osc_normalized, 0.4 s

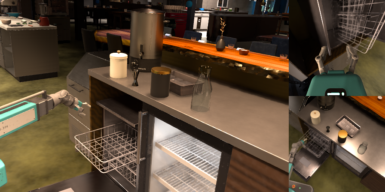R 746 -42 628, 72 -32 -62, -57 25 -79, 49. Camera -474 -1012 1298, 85 40 -34, 45 -89 5

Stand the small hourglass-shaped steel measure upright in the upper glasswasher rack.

[0.000, 0.000, 0.257, -0.001, -0.002, 0.001, -0.39]
